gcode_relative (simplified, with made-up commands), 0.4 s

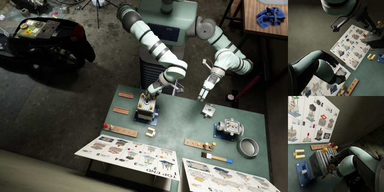R 541 37 207, 0 -1 -100, 47 -88 1, 12, tips 10 26 105, 20 52 106, 5 50 105. L 508 259 242, 41 -13 -90, -86 26 -43, 37, tips 12 -14 105, 17 -64 105, 4 -64 106. Base. Camera 933 94 969, -45 -12 -89, -24 97 -1

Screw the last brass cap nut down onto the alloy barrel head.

T1 G91 G1 X-0.2 Y0.2 Z-0.3 A0.0 B0.4 C6.7 S21.4
T1 M100 (thumb) 0.8 -1.6 0.1
T1 M100 (index) 0.0 1.4 -1.0
T1 M100 (middle) 0.0 2.3 -0.1
T2 G91 G1 X0.0 Y0.3 Z0.0 A0.0 B0.0 C0.0 S37.1
